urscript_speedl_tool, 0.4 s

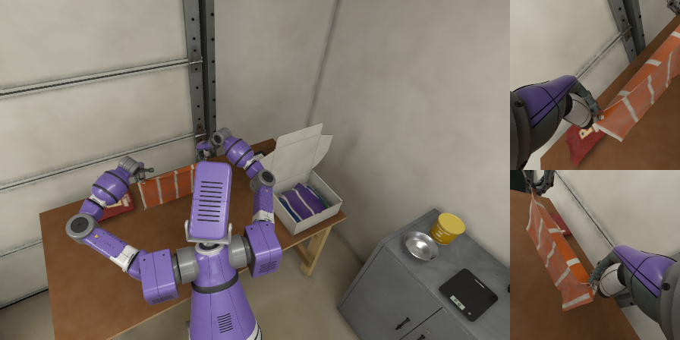R -183 1091 1157, 0 100 0, -88 0 47, 0, tips 15 48 121, 23 54 124, 4 56 124, -12 52 122. L -455 1092 996, 0 100 0, 23 0 -97, 0, tips 15 -44 122, 20 -57 125, 5 -54 124, -13 -51 122. Base. Camera 1390, 5 70 71, 100 -8 0

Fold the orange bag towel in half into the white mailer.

speedl(in_tool([-0.007, 0.012, 0.023, 0.00, 0.00, 0.00]), a=5) # right
rq_move(255) # right
set_thumb([0.000, 0.000, 0.000]) # right
set_index([0.000, 0.000, 0.000]) # right
set_middle([0.000, 0.000, 0.000]) # right
set_ring([0.000, 0.000, 0.000]) # right
speedl(in_tool([-0.004, -0.016, 0.020, 0.00, 0.00, 0.00]), a=5) # left
rq_move(255) # left
set_thumb([0.000, 0.000, 0.000]) # left
set_index([0.000, 0.000, 0.000]) # left
set_middle([0.000, 0.000, 0.000]) # left
set_ring([0.000, 0.000, 0.000]) # left
set_base([0.000, 0.000, 0.000])
